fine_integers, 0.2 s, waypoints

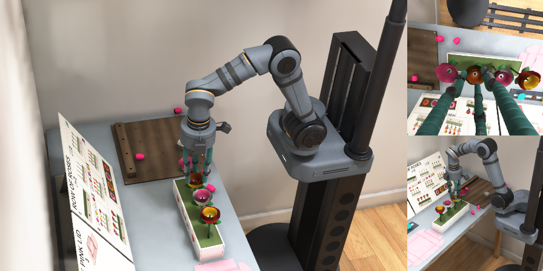R 463 144 166, 0 -1 -100, -77 64 0, 42. Base. Camera 821 1331 1332, -23 -74 -63, -96 27 5
46251,14395,16603,13275,-28404,128,4202,0,0,0

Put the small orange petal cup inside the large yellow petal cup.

46256,14401,16617,13282,-28402,127,5138,0,9,0
